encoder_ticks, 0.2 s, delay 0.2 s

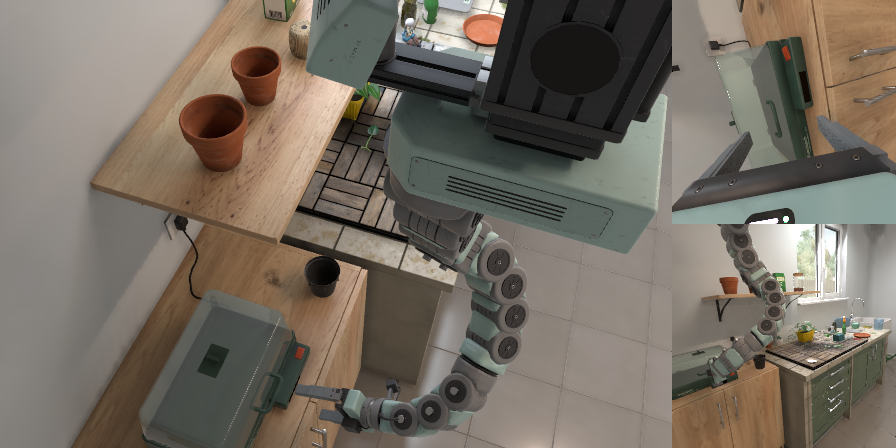R joints -76 -10 -21 22 -115 -22 24, 275 154 110, 89 0 -46, -46 0 -89, 110. Torso joints 552. Base. Camera 46 604 1510, 21 -55 -81, -94 -35 0
1189,1935,1805,2300,740,1799,2316,110,552,0,0,2048

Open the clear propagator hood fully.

1211,1943,1839,2290,762,1794,2339,106,552,0,0,2048
